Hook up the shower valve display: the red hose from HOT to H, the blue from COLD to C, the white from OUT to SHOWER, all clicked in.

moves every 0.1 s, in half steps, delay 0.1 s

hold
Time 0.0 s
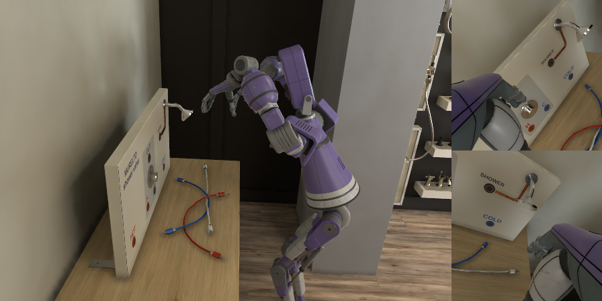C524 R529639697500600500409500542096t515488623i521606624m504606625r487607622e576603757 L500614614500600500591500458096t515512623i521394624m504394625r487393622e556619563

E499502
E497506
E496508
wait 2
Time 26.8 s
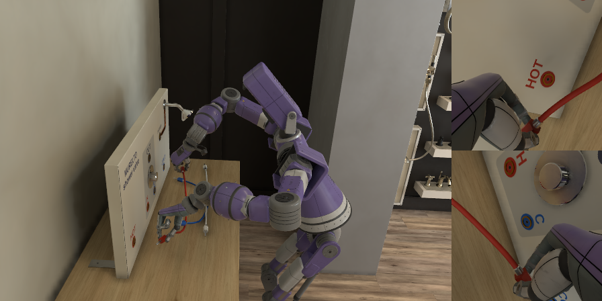C524 R458701655510586549409528469005t518534625i515563626m507545562r489543555e511630701 L455702526472587459591511461005t516467624i516439625m507455562r489457556e551650494

R502514442504462494500e481508471 L502514504506536506500t501483494i500518493
R502518440504462494500e481512469 L504518508506538504500
R502524440504462494500e481514467 L504522510506538504500i502517494
R502526440502462494500 L502524512506538504500
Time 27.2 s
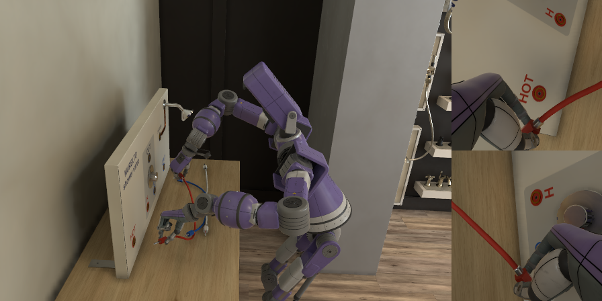C524 R458704641499585553424534444005t517534624i515562626m507545562r489543555e507631695 L455704528458587473575517436006t516468624i515439625m507455562r489457556e558653492

R499528438502462494500 L502530512506540502500t501480493i503519493
R497530438504462496500 L499530514506540502500t501482494i503517494
R495534438504462496500 L495532516506540502500t501480493i503519493
R494532440502462498500t501522491i504478491 L491532518506538500500t502476491i504523491
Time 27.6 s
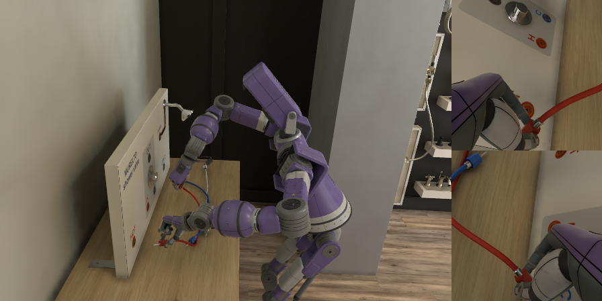C524 R457710628487583554443538427005t515534624i515562625m507545562r489543555e503635687 L455710531452587489555521419006t515468624i515439625m507455562r489457556e558654492

R492532440502462498500t501520493i503480493e486522457 L489530520506540500500t503472489i505526489e458508512
R490532442502462498500t502524491i504476491e488518456 L489528524506540500500t504469486i506529486
R488528442502462498500t504528488i505473488e488524456 L489528524506540500500t504466484i507532484
R488526446502462500500t504532486i506470486 L485524527504540498500t503467485
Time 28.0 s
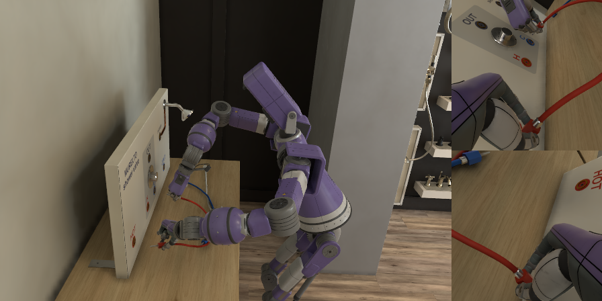C524 R455717616474583550466541415005t514534624i515562625m507545562r489543555e500639678 L453717536451587506531524408005t516467624i515439625m507455562r489457556e550655494

R486520449502462500500t505535483i507467483 L483520529502538498500t502475490i505524490m500499499r500499499
R476516453502464500500t506538480i508464480 L473516527502536498500t501483494i503517494e435526531
R464512461500470500500 L463510524502532498500e433532537
R453508478500482500500 L453508516500520498500m500500501r500501500e434530541
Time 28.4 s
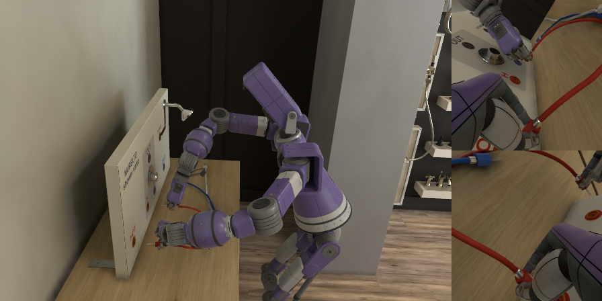C524 R450721606462582543489542410004t514534624i515561625m507545562r489543555e498645670 L448720542456587521506526404006t516467624i515439625m507454562r489456555e538659499

R448504494t506537481 L446502508e446522538
R464498501 L464500501m500501501
L486502501t499482494r500500501
R500498500t505535483i507467483
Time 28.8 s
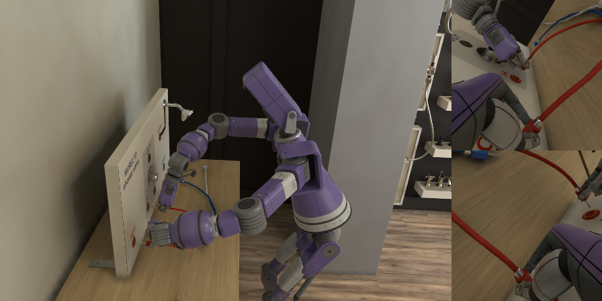C524 R442722604461582541494542410004t515534624i515561625m507545562r489543555e498650665 L440721544458588523500526403006t517468624i515439625m507455562r489457555e527664506

Rt503527488i505474488m500501499
Rt502519493i503481493r500501499
R498500500t502518494i503483494
R496500500500500498500r501500500 L496500500500506498500
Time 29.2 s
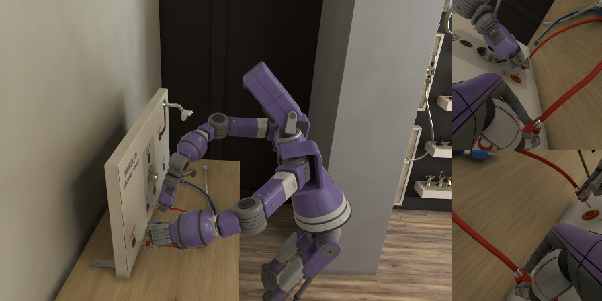C524 R442721604460582541493542410005t515534624i515562625m507546562r489543555e498650665 L440721544458588523501526403006t516468624i515439625m507455562r489457556e527664506

R492500502m500499501 L492500502500512494500
R490502502500498496500 L488500504500514492500
R488500502500498496500 L488502504500512492500e467514529
R484500503 L484500503500508496500e471516529
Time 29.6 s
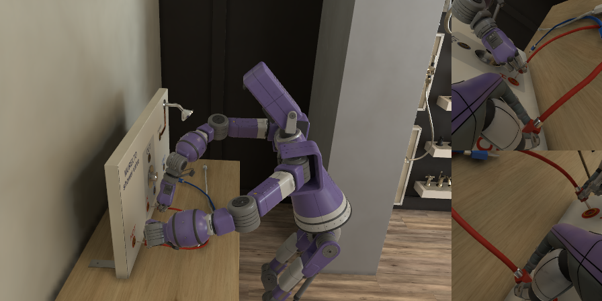C524 R440722604462583541495542409005t516533625i516561625m507545562r490543555e498651665 L438721544463589526494526404006t516468624i515439625m507455562r489457556e522664510

R480498501 L482502501e475514527
R478498499 L478496499e477508525
R480502501 L480498499e479508523
R482500503 L482494499e483506521
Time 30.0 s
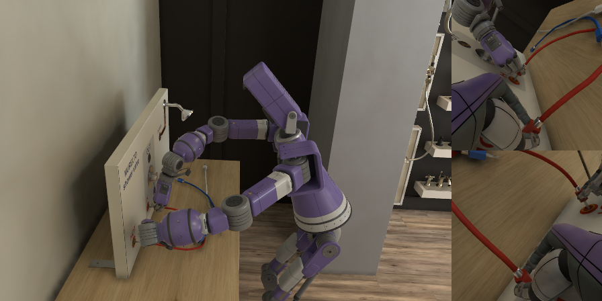C524 R436722604462583541495542409005t516533625i516562625m507545562r490543555e498652662 L435721544465590527492526404006t516468624i515439625m507455562r489457556e517667516

R486498505 L486496497
R488498504 L488498498
R486500505t501523491i503479492 L488500498t499478492i503521492
R482500503t501527489i504475490 L482500499t499474490i504524490
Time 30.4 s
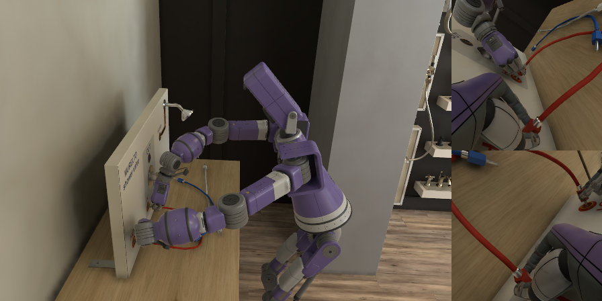C524 R435721605462583540496542409005t516533625i516562625m507545562r490543555e498654661 L433721544465590527492526404005t517468624i516439625m507455562r489457556e513668520

R480500505t501530486i505472487 L480500499t500471487i505528487
R484502505t502534484i506469485 Lt500468485i506531485
Rt503536482i506466482 Lt501465483i505535482
Rt503537481i507464481 L494500500t501464482i506536480
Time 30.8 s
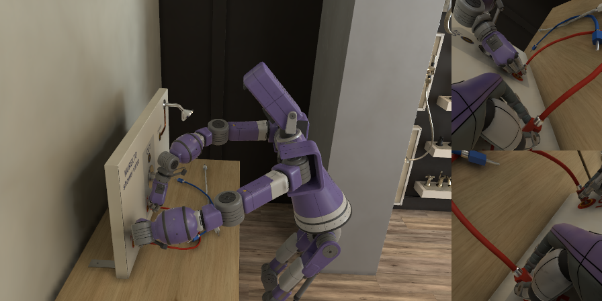C524 R433721605462583540496542409004t516534624i516562625m507545562r490543555e498655659 L431721544465590527492526404004t518466624i517439625m507455562r489457556e510669523

hold
Rt502529487i505472487 Lt500472488i505528487
R494498498t501510497i502490497e500506498 L498502500t500490497i502510497
R498498494t500499500i501500500e500508498 L502502500t500501500i501499500
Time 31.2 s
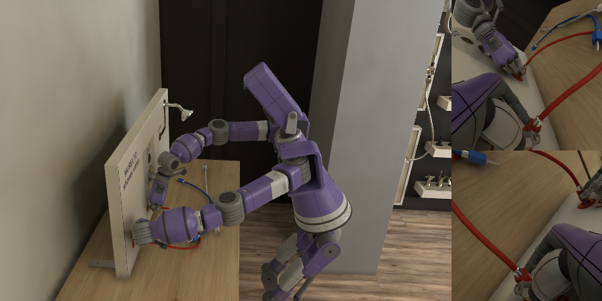C524 R433721605462583540496542409004t516534624i515562625m507545562r490543555e498655659 L431721544465590527492526404004t518466624i516439625m507455562r489457556e510669523

R502498496t500499500i501501500e500508504 L506502498t500501500e515508481
R510498498t499499500i500502500e498504510 L510500498t500501500i500498500
R518498499t499499500i500502500 L518500499500498498500t500502500i500498500
R524498497500498500500t500495500i500504500m500499502r500499502 L524500499500496498500t500504500i499496500
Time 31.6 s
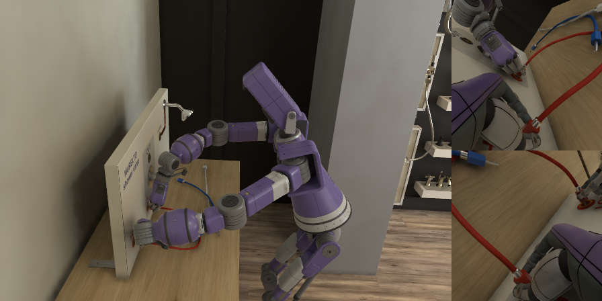C524 R434721604462583541495542409009t516531625i516564626m507545562r490543555e498656660 L432721544465590527492526404008t517469624i516436626m507455562r489457556e513670520

R524500499t499495499i499504500m500499506r500498506 L524502499500494498500i500497500
R520502499500498498500t499502499i499497500m500499512r500497511 L518500499500494500500t497497500i499503500m499501512r501503510
Rt499502500 Lt498494500i500506500
R500500500t499500500i500494500
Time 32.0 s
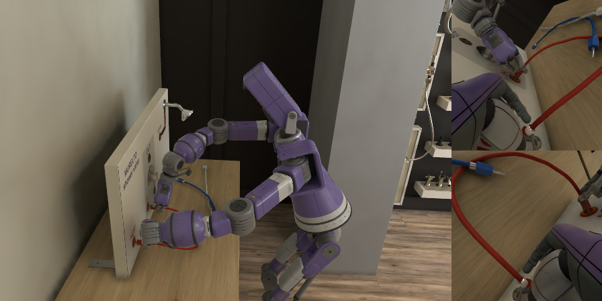C524 R438721604462583540497542409011t515528624i515566626m507543571r490540563e498655663 L436721544464590525496525403010t516470625i515435626m506457568r490459561e519669513

R496500500i501494500 L498500500t500495500i501507500
Ri501494500 Lt500495500i501506500
Ri501494500 L498500500i500506500
Ri500494500 Lt500497499i500505499
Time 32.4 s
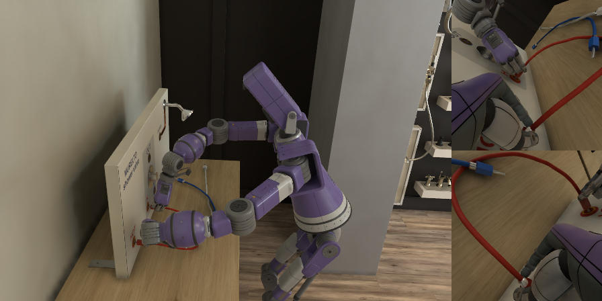C524 R438721604462583540497542409009t515527624i516558626m507544575r490540566e498656663 L436721544464590525496526403001t516465625i516441626m506456574r490460566e520669513

R494498500i500494500 L494500500t501487496i502514495m500500498r500500498
R490498502t501507499i501492497m500500499r500500499 L490500500t502479492i504522491m501500497r500500497
R486498505t501515496i502486493m500500497r500500497 L486498501t501477491i504523490
R484500507t502520494i504481491 L484498501t501478492m500500497r500500497
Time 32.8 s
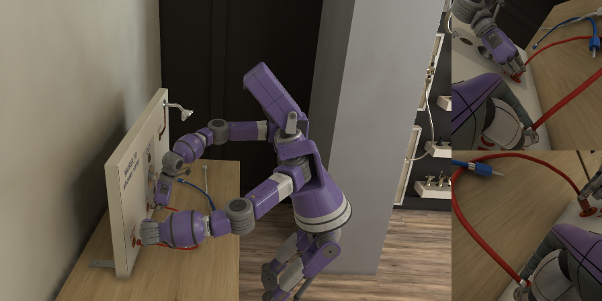C524 R437721603462584540497542409004t515530624i516554626m507544574r490540566e498656662 L436721544465590525496526403000t516464625i516443626m506456572r490460564e519669514

R480500509m500500497r500500497 L480498501500498500500m500500497r500500497
R476498511t501517494m500500497r500500497 L478500501m500500497
R472498511m500500497r500500497 L476500501m500500497r500500497
R466500511i504481492m500500497r500500497 L472500501
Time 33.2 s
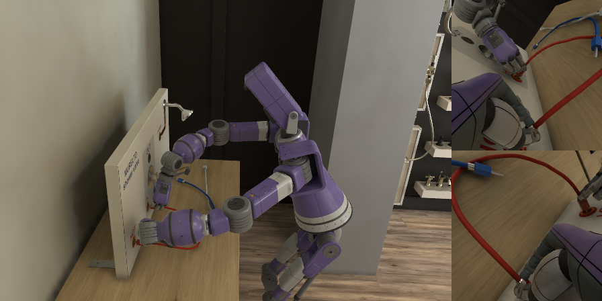C524 R437721603463584540498542409001t516533623i516553625m507544571r490540562e498656661 L435720544466590526496526403000t519463625i518443626m506456569r490460561e517669516

R462500512t501517495m500500497r500500497 L470502501m500500497r500499497
R461500514 L468502501
R459500514t500518494i504481492m500500497r500501497 L466502501m500500497
R461500514e502512490 L464502501m500500497r500499499
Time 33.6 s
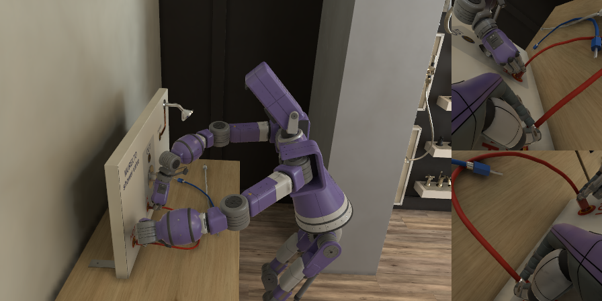C524 R435721603463584540498542409001t517533624i516554625m507544567r490540558e498657659 L433720544466590526496526404000t520463625i519443626m506456566r490459557e514670519

Rt500518494i504479491m500500497
Rm500501498r500501499 L480502501
Lm500499499r499499499
L480504501
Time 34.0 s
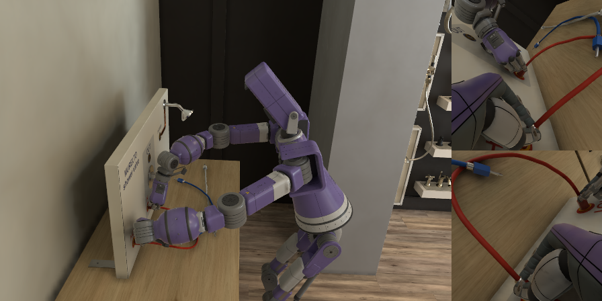C524 R434721603463584539498542409000t518534624i517554626m507544564r490541556e498659658 L431720544466590526496526404000t520463625i519443626m506456563r490458557e512670522

R475500515 L482504501
R491500514 L496504500
R507500514 L510504500
R512502511 L516504499
R512502509t501517494i504476490m500500499r499501500 L518504499
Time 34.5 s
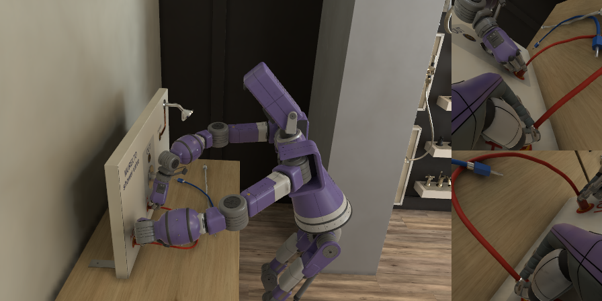C524 R434720603462584539498542409000t517535624i517555626m507545564r490542556e498658661 L432720544465590526496526403000t519463625i518443626m506455562r489457556e515670518

R510502510t502513496i504479492
Rt502509497i503482494m499500500
Rt502502499i502489496m500500502r500499502 Lt500487495i501514494m500500502r501501502
R506502506t501492501i500503499m500499507r501499505 L510498500t500502498i499498498m500501507r501501505
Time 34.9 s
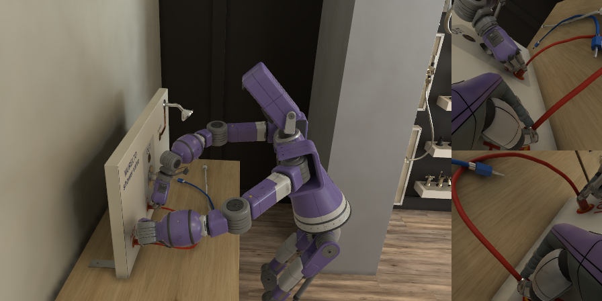C524 R435720604461583540497542409000t514538623i516557627m507545563r489543556e498658663 L433720544464590525497526403000t516463625i517443626m506455562r489457556e517670516

R512494501t501486502i499512499m500500507r501498509 L524478493t499513499i498488499m500500507r501504507
R520482497t501485501i499514498m500499505 L535458487500500498500t500515500i499486500m500501509r500502507e536472460
R520474491t500490501i499513499m500500502r500499505 L541452480498490494500t500513501r500501506
R516478489t500496500i500505499m500500502 L541466480498480488500t500506500i500495500
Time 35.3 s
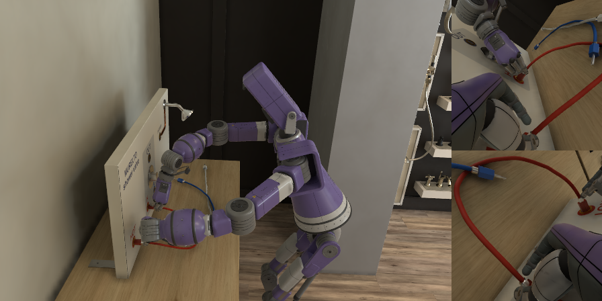C524 R437720604462583540497542409010t515529624i515563626m506544569r490541563e498657663 L436718543465590525497526403008t515469624i516437625m506456569r490460561e521667511

R514484491i500501500m500500502 L537480482497472484500t500501500m500500502
R512484496i500499500m500500502 L533488485497468484500
R512486498500502502500m500500502 L531492487495466484500
R512486500498504502500 L529494487493466484500
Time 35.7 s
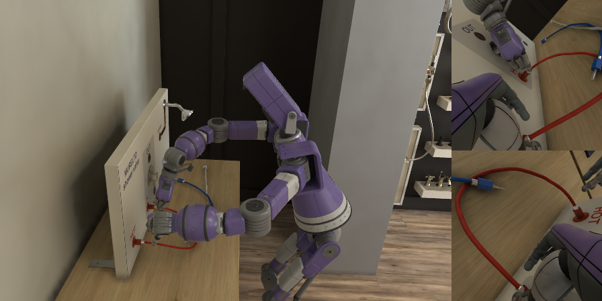C524 R440715602462583540497542409021t515522624i515572625m507544572r490540566e498654664 L444712539469593518514523404020t515478624i515429625m507456574r490460566e532662502

R512488502494508504500m500500502 L529498485491464484500
R512490505492510506500 L531500485491464484500
R512492509492512508500 L531500485491464486500
R511494514492512508500 L531500485492464488500
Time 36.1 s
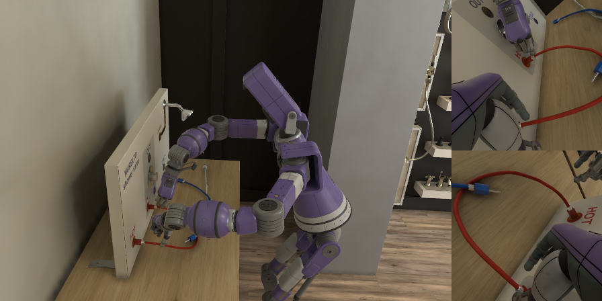C524 R443712602461583539491539408020t515522624i515572625m507544574r490540566e498652668 L451711535478597505543514411020t515477624i515429625m507456574r490460566e541659497

R509496516492512506500 L531502485492464490500
R509500516492514506500 L529502487490464490500
R507502518492514508500e503492528 L529502487490464490500
R509502518492512508500 L529502487490462492500
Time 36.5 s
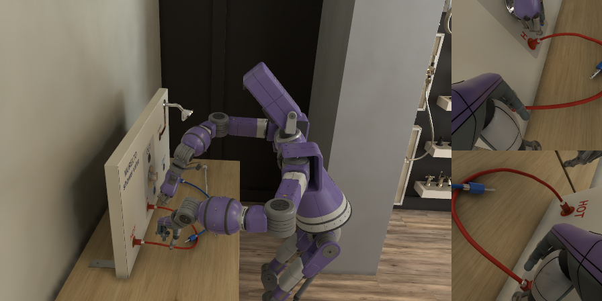C524 R445711605460583539481533408020t515522624i515572625m507544574r490540566e498651675 L458711532485599493565505424020t515477624i515429625m507456574r490460566e549656494

R507502518492512506500 L529502485488464495500
R507502516490512506500 L531504485486464495500
R507506516492512506500 L531506485486464495500
R507506518492512506500 L529504485486462497500
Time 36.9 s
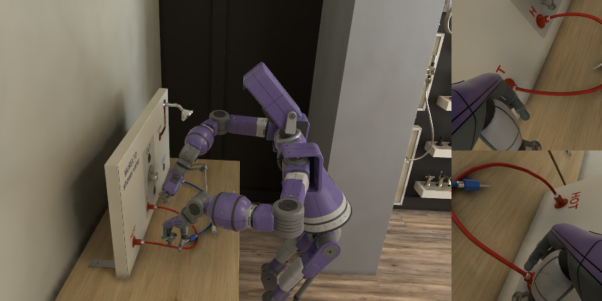C524 R446712609459584537471526408020t515522624i515572625m507544574r490540566e499651680 L465712528493598482582496443020t515477624i515429625m507456574r490460566e555655493

R509506516492512506500 L529504485484462497500
R507506516490514508500 L531506485484464499500
R507506516492512508500 L531506487482464499500
R507506518492512506500 L531506485482464501500
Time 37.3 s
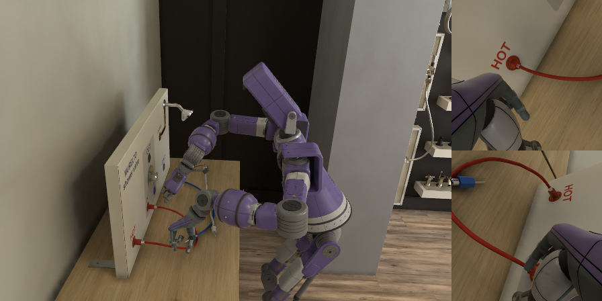C524 R448713611459584536463520409020t515522624i515572625m507544574r490540566e500653685 L470713525500596472593489464020t515477624i515429625m507456574r490460566e557655492

R507506516492512506500 L527504487482466501500
R507506516492512506500 L529506485482466503500
R507506516494510504500 L529506487480468503500
R507506516496506504500 L531508485480468505500
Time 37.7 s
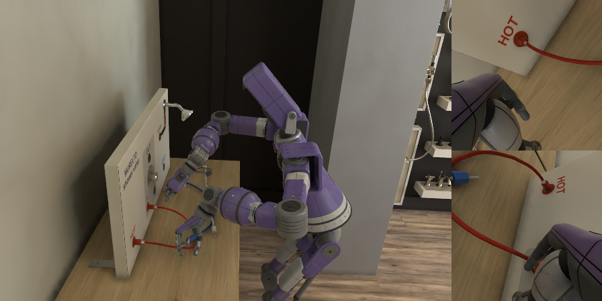C524 R449714615457583535453512413020t515522624i515572625m507544574r490540566e502655690 L478714521508591460599488493020t515477624i515429625m507456574r490460566e557656492

R509508516498502502500e507500516 L535508483484476503500
R509510518 L537508480490484502500
R504506512 L525504487494492500500
L510502496
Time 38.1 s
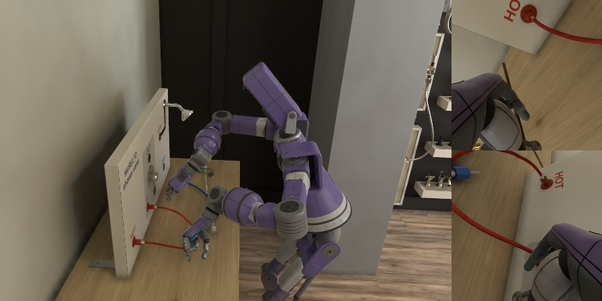C524 R450716619457583534450510414020t515522624i515572625m507544574r490540566e503656693 L485715517513587452599491511020t515477624i515429625m507456574r490460566e557656492

hold
hold
hold
hold
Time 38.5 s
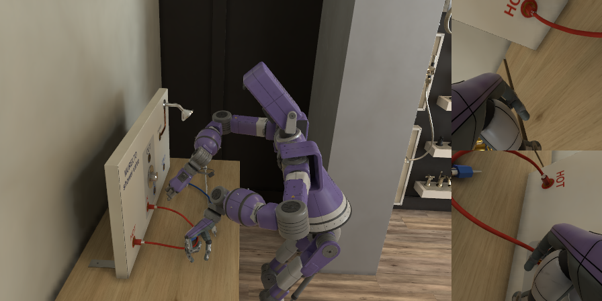C524 R451716619457583534450510414020t515522624i515572625m507544574r490540566e503656694 L486715517515586451599491513020t515477624i515429625m507456574r490460566e558656492

B500498500
B499494500
R500500502 B499490500
B499486500
B498482500
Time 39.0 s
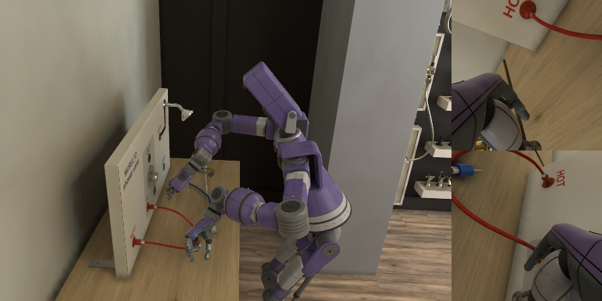C524 R451716620457583534451510414020t515522624i515572625m507544574r490540566e504656696 L486715518515586451599490513020t515477624i515429625m507456574r490460566e558656494

R500500500 B498478500
B498475500
B497472500
B497469500
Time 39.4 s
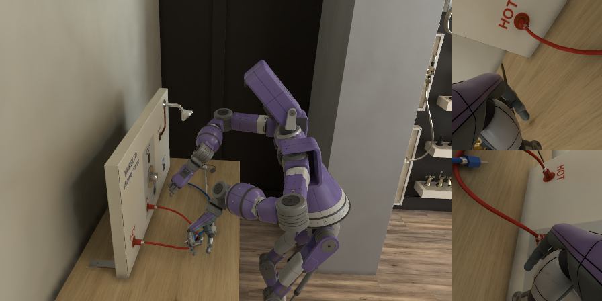C524 R452716628457583534450510414020t515522624i515572625m507544574r490540566e505656705 L487715526515586451599490513020t515477624i515429625m507456574r490460566e559656503

B497467501
B497464501
B496462500
B496461500
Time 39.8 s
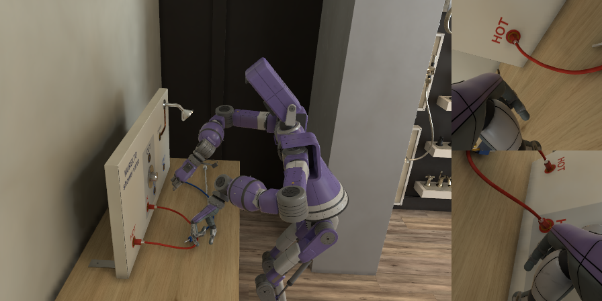C524 R454716643457583534451510414020t515522624i515572625m507544574r490540566e506656718 L490715540515586451599490513020t515477624i515429625m507456574r490460566e561656516

B496460500
B496459500
B496459500
B496459501
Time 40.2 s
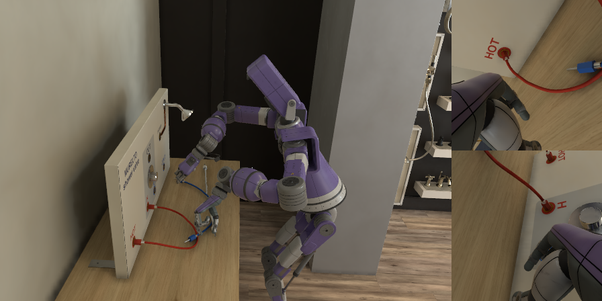C524 R456716657457583534451510414020t515522624i515572625m507544574r490540566e509656734 L492715555515586451599490513020t515477624i515429625m507456574r490460566e563656532

B496461501
B496462500
B496464500
B497465500
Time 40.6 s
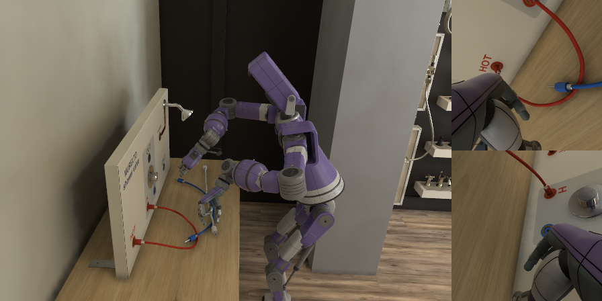C524 R459716675457583534451510414020t515522624i515572625m507544574r490540566e511656750 L494715573515586451599490513020t515477624i515429625m507456574r490460566e566656549

B497468500
B497470500
B497474500
B498477501
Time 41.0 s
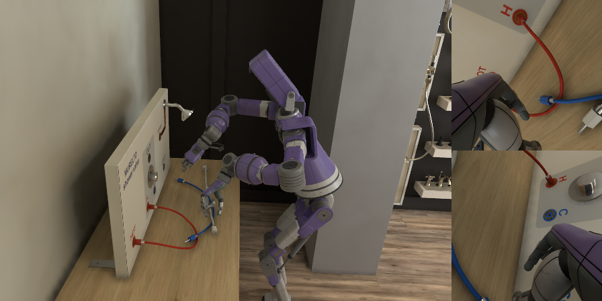C524 R460716688457583534451510414020t515522624i515572625m507544574r490540566e513656764 L496715585515586451599490513020t515477624i515429625m507456574r490460566e568656562

B498480501
B499484500
B499488500
B499493500
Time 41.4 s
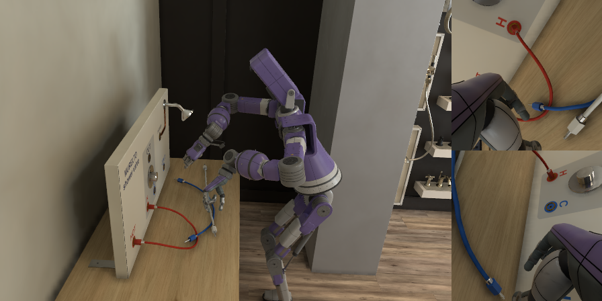C524 R462716696457583534451510413020t515522624i515572625m507544574r490540566e514656772 L497715594515586451599490513020t515477624i515429625m507456574r490460566e569656571

hold
hold
hold
hold
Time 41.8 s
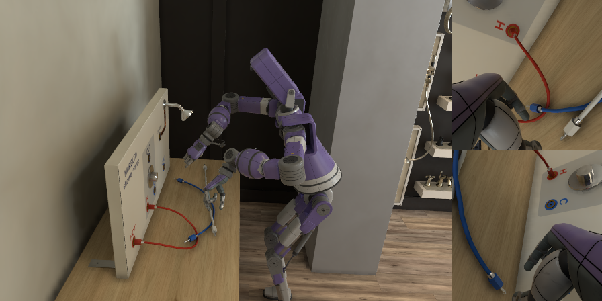C524 R462716699457583534451510413020t515522624i515572625m507544574r490540566e514656774 L498715597515586451599491513020t515477624i515429625m507456574r490460566e569656572

hold
hold
hold
L500526500
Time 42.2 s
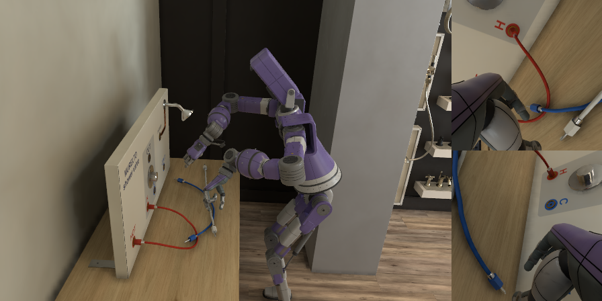C524 R462716699457583534451510413020t515522624i515572625m507544574r490540566e514656774 L498715596515586451599490513020t515477624i515429625m507456574r490460566e569656572

L498554500
L498576500
L498582500502500500500
L500576502
